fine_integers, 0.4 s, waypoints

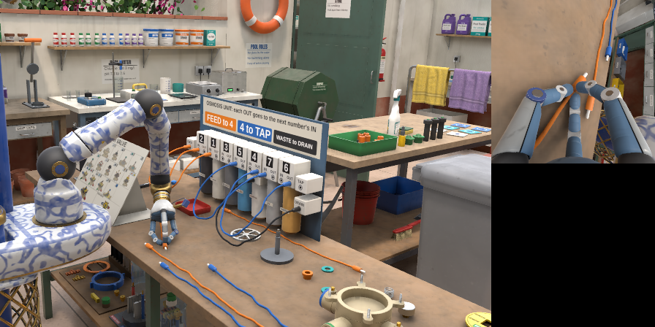R 368 -107 15, -33 -70 -64, -92 9 38, 8, tips 0 -9 144, 13 7 147, -9 9 146. Base. Camera -475 -1553 741, 61 75 -26, 78 -62 4
36800,-10689,1457,16659,-15603,3265,809,0,-866,14444,1251,693,14672,-949,914,14557,0,0,0

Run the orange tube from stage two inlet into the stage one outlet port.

36662,-10731,1012,16696,-15616,3201,262,0,-549,14624,1151,693,14672,-692,406,14635,-3,-5,-2
